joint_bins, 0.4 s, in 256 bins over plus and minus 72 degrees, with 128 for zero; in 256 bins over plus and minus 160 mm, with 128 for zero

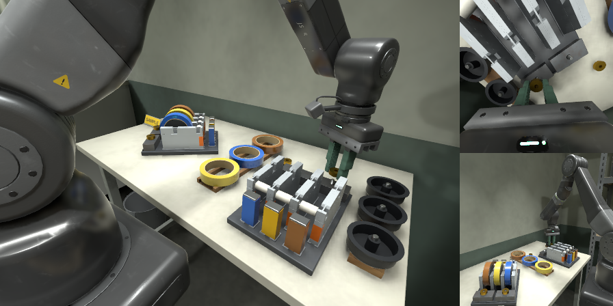R joints 25 46 87 0 48 -166, 491 -274 77, -1 0 -100, 63 78 0, 26. Torso joints 463. Base. Camera 21 -290 331, 75 47 -46, 54 -84 1

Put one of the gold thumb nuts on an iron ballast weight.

128 128 128 128 128 128 0 128 128 128 128
